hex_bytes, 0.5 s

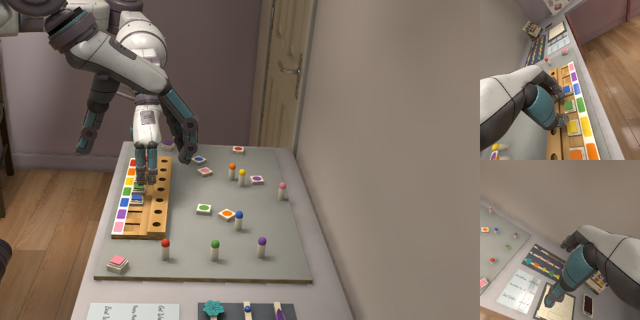R -125 333 705, 0 100 0, 100 0 7, 119, tips 21 -14 152, 30 130 154, 6 130 155. L -193 645 1206, 0 100 1, -30 -1 95, 40, tips 22 -28 153, 34 -88 155, 9 -88 155. Base. Camera 722, 3 44 90, 100 -8 0

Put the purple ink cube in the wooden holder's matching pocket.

8008008008008008000008008008008008008008008008005D9CAC82680080537FA9A800800800800800800800800800800800800
